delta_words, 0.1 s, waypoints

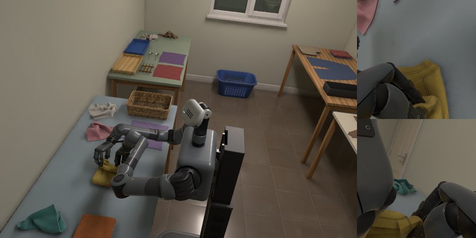R -348 1230 1251, -9 81 -57, -63 -49 -60, 2, tips 17 31 124, 24 50 125, 6 50 126, -13 48 121. L -223 1228 1232, -8 81 -58, 53 -46 -72, 3, tips 16 -35 124, 24 -53 125, 6 -56 124, -13 -49 121. Base. Camera 2098, 5 57 82, 100 -9 0

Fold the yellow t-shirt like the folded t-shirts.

R right 0 tipaway 1 close 2t502522492i499492496m500499497r499505501 L right 1 up 1 tipaway 0 close 3t503480492i500508496m500500498r499495500 B501500500
